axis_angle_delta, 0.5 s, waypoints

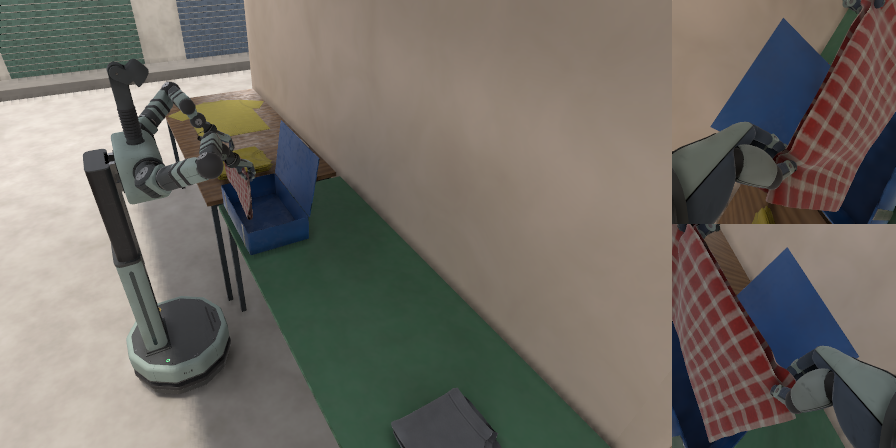R 446 -133 355, 7 2 -100, 95 30 7, 0, tips 12 37 102, 14 49 105, 3 49 105, -11 46 103. L 435 134 353, 7 -2 -100, -97 25 -7, 0, tips 12 -38 102, 17 -48 105, 3 -47 104, -11 -43 103. Base. Camera 40 -1771 1330, 37 71 -59, 89 -45 2

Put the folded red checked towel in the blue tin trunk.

right position: -0.5 -0.3 -13.1; rotation: -0.23 0.50 0.84 4.4; thumb: 0.5 2.2 -1.2; index: 0.2 -1.6 -0.7; middle: 0.0 -0.7 -0.3; ring: 0.0 -0.1 0.0
left position: -2.0 -0.3 -13.0; rotation: 0.12 0.56 0.82 4.3; thumb: 0.4 -2.2 -1.2; index: -0.1 1.6 -0.7; middle: 0.0 0.6 -0.2; ring: 0.0 -0.1 0.0
base: 0.0 0.0 0.0
